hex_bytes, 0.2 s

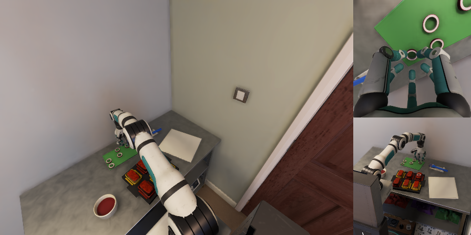R -380 802 719, 0 100 0, -69 0 72, 44, tips 0 -30 146, 28 -9 146, 18 24 147, -17 24 147, -28 -9 146. Base. Camera 866, 0 62 78, 100 0 0

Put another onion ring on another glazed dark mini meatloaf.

7FB8089057F07EA800B95800800800800800800800800800800800800800800800800800800
